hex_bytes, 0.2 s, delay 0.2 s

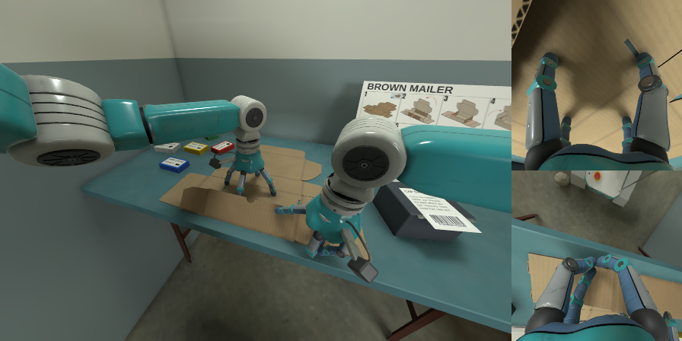R 118 307 189, -5 100 5, -70 -7 71, 96, tips 0 -10 123, 10 0 123, 0 99 105, -10 0 123. L -19 324 385, 0 100 0, -94 0 34, 126, tips 0 73 123, 73 0 123, 0 -73 123, -73 0 123. Base. Head 21 35. Camera 1117, 0 57 82, 100 0 0

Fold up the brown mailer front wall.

8D56798298777F974643880080080080080080080080A8078008008008008008008008008001098007F980D800800800800800800800800800800800800800800
